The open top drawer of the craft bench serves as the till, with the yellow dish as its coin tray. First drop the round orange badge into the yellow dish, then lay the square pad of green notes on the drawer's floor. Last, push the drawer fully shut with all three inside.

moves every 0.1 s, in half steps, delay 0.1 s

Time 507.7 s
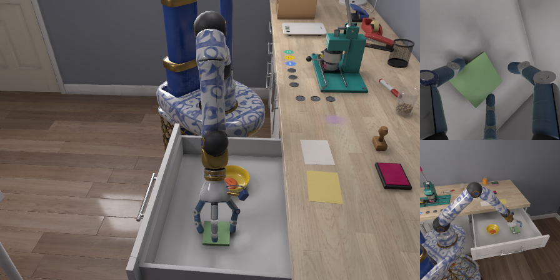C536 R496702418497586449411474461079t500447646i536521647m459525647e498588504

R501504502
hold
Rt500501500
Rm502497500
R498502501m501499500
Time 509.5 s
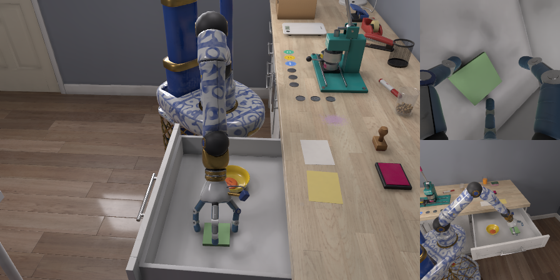C536 R496700418497586449411474461102t500442647i552530647m449530646e498586506

R492438501500496494500i490494500m511494500
R484416501501494489500t500504500i490494498m511494497
R472402503500492481500t500503500i490494493m511494492
R460396507502488474500t500506498i490494490m510494489e375488563
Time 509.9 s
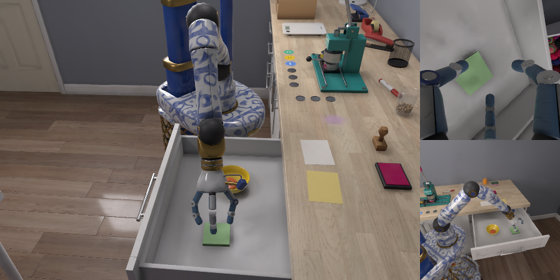C536 R494686418503586449411479459075t500452647i539522646m462522645e485580515

R444398514502486472500t500510492i489494488m510494489e370502567
R432406522501486470500t500512489i490494492m510494494
R418426533500486468500t500512489i490495496m510494497
R406446541501484470500t500510493i491495499m509495499
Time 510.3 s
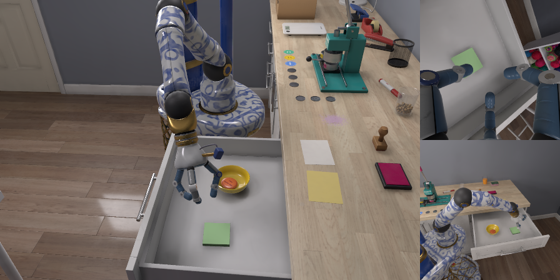C536 R483666422523584450413495451046t500465638i526515633m475514633e461581529

R398470550502486472500i490494499m511494499
R396486557500488475500t500505499i493496500m505497500
R397496559501488477500t500506500m504497500e418552552
R397502559501488477500t500508500i496498500m503498500
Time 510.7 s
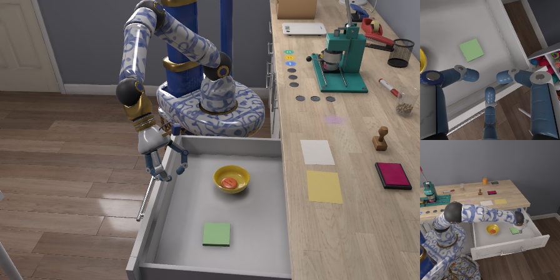C536 R463660433542578453418510444025t500474633i516509633m485509633e444589541

R395504557501490479500t500511500
R397506559501490479500t500502498i495497497m504498497
R399512558501490479500t500501500i499499500m501500500
R402526555501488477500t500501500
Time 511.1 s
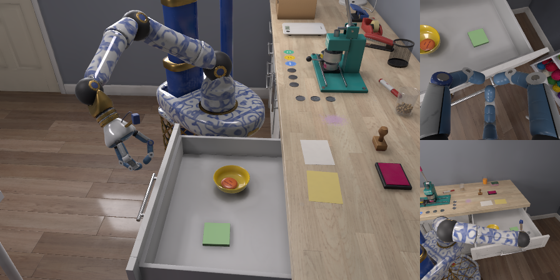C536 R442661445556571457425523438014t500482632i512507632m488507631e433601547

R415552549503488476500t500505499i496498498m504498498e452596495
R431580541503488476500t500502500i501501500m499500500
R458602526502490480500t500502500
R483614512501490483500
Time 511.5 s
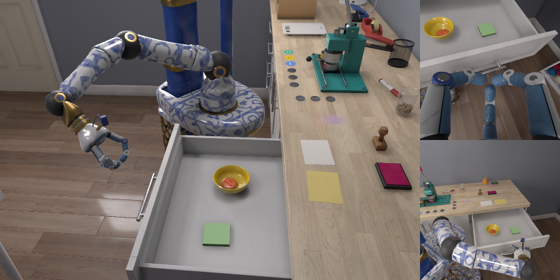C536 R426672455570560462435535433011t500485632i511506631m489506631e424621545

R499620503501492485500m499501501
R506616500502494487500
R521596500501496491500
R537572497500496494500
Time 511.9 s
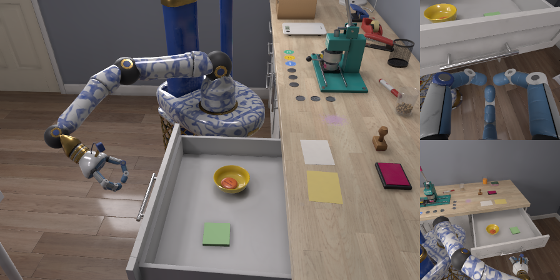C536 R426696456579552467443542429013t500485632i513507632m488507632e423639538

R545542496501498496500e496524506
R546520493e495502510
R542504495e496484514
R543500497e495482512
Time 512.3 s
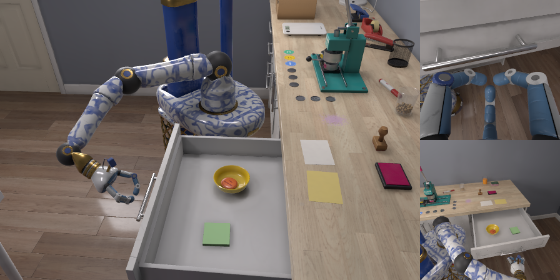C536 R435704455581550468445543429013t500485632i513508632m488507632e422641540

R545498496e496484514
R553498495
R579500489t500498502
R599500487
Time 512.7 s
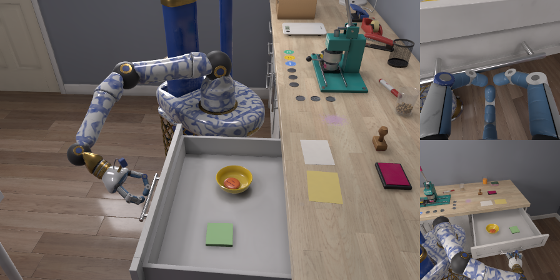C536 R445703454581550468445543429012t500487631i513508632m488507632e422637542

R609500486t500497503
R611500487
R611500487t500497502e505486490
R612500489e506492486
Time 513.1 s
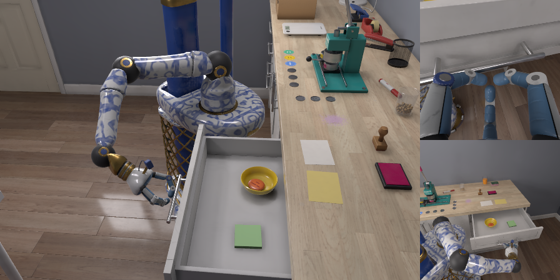C536 R470704451581550468445544429013t500486632i513508632m488507632e423632541

R612500489
R612500489
R614500488
R614500488
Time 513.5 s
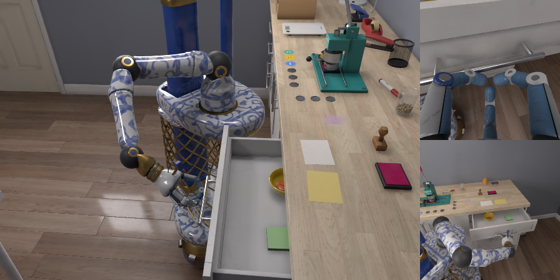C536 R490703449581550468445544429013t500486632i513508632m488507632e425631536

R611500487t500497502
R611500487
R612500489
R614500488
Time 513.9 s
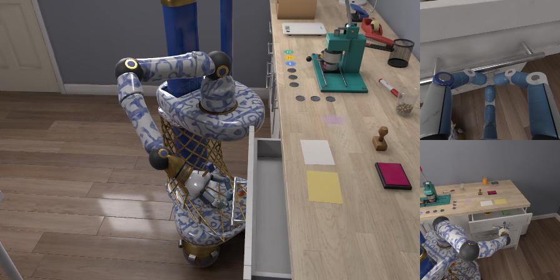C536 R515703446581550468445544429013t500485633i513508632m488507632e430630525

R608500488
R597502489
R575502492
R555500495
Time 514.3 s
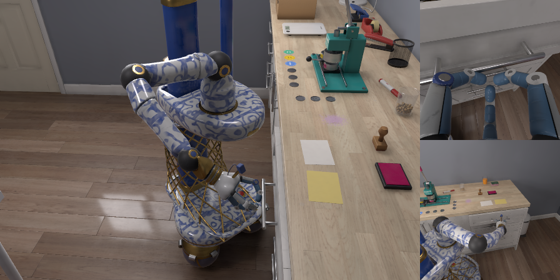C536 R533703444581550468445544429014t500485633i513508632m488507632e437631515

R539500496
R530500496t500499500
R526500496
R522500495t500501499
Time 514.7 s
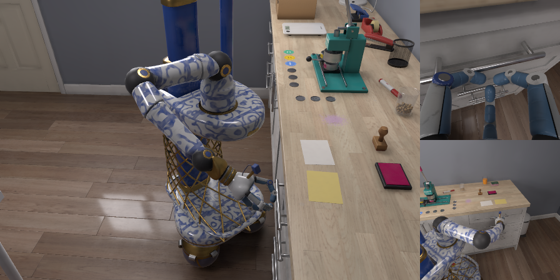C536 R541704443581550468445544429014t500483634i513508632m488507632e441631511

R512500498
R506500498t500502499
Rt500501500
hold
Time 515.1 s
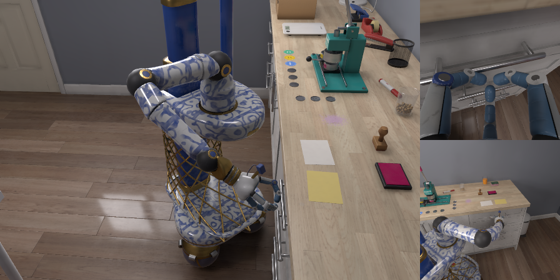C536 R543703443581550468445544429013t500485632i513508632m488507632e441631510

R499502498t500497500i503501500m497502500
R487502500t500490500i508504500m492504500
R470500504t500482501i512507500m488507500
R448490508t500482503i515509504m485508504
R432482511t500486507i516509510m484509510
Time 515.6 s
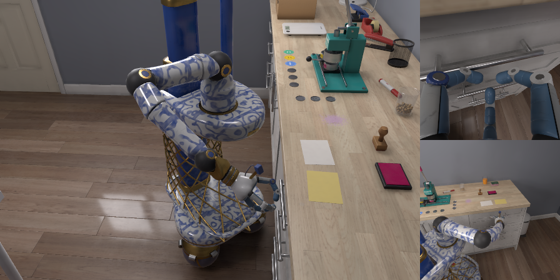C536 R539703443580550468445543429035t500472633i521512632m479512632e438630514

R428468517t500485513i513508512m484509513
R432456522t500484511i516509510m487508509
R440450524t500482506i516509505m484509505e471464560
R446450522t500482502i517510502m484509502e479466553
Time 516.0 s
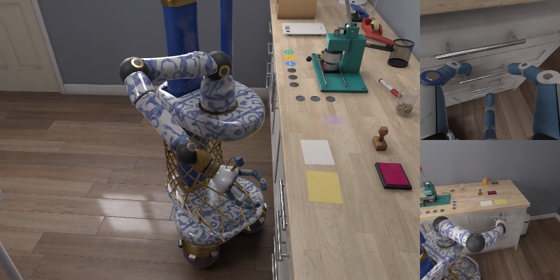C536 R525696447580550467444543429077t500452646i540523645m461523645e432623525

R459460517t500482500i516510501m482510501
R472472511t500483499i516509500m483510500
R487486504t500481500i516509500m484510500
Rt500485500i513507500m487508500
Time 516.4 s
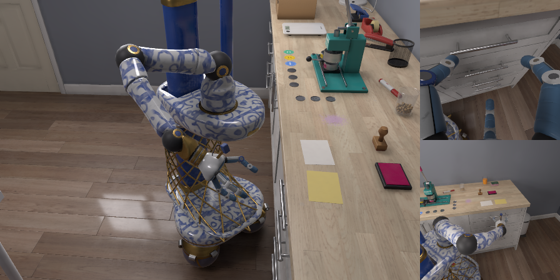C536 R517689451580550468444543429124t500430647i560535647m439535647e430618532

Rt500492500m492504499
Rt500497500i503502500
hold
hold
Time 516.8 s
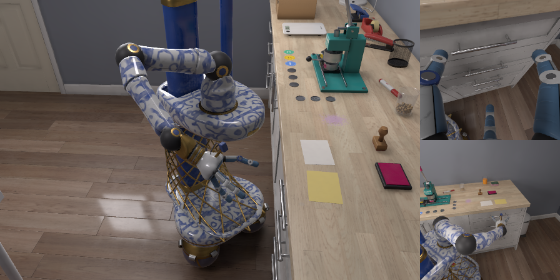C536 R517689451580550468445543429142t500418647i571541647m429541646e430618532

Rt500501500
hold
hold
hold
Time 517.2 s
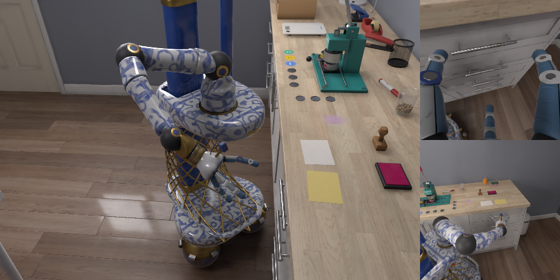C536 R517689451580550468445543429142t500418647i571541647m429541646e430618532

hold
hold
hold
hold
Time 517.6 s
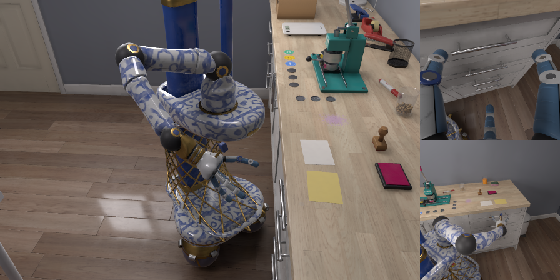C536 R517689451580550468445543429142t500418647i571541647m429541646e430618532

done
